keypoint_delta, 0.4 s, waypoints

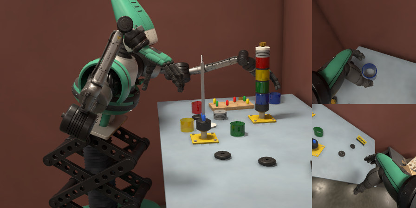R 4 300 1271, 0 100 0, 97 0 -23, 96, tips 15 -12 123, 21 106 124, 4 106 125, -13 107 122, -28 104 102. L 550 512 2002, 35 88 -32, -68 0 -74, 82, tips 15 2 125, 23 -95 125, 6 -96 125, -10 -40 66, -21 -39 60. Base. Camera 580, -1 27 96, 100 6 0

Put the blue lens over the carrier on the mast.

R500500500t500500500i500500500r500500500 L506524490511502514488502489t500492500i500511500m500509500l500500500 B500500500
